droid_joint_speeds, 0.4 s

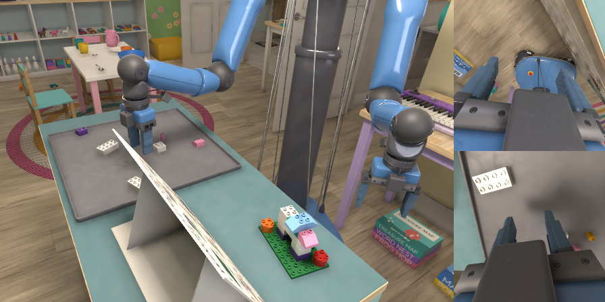R joints 28 19 93 0 -112 -3, 490 -430 896, 1 0 -100, -41 -91 -1, 47. L joints 2 10 100 0 -110 -2, 491 228 866, 0 0 -100, 0 -100 0, 94. Torso joints 700. Base. Camera 1198 21 1394, -82 -23 -53, -29 96 4

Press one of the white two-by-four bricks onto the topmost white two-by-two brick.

[0.49, 0.16, -0.32, 0.00, 0.13, -0.73, 0.50, 0.00, 0.00, 0.00, 0.00, 0.00, 0.00, 0.00, 0.000, 0.000, 0.000, 0.000]
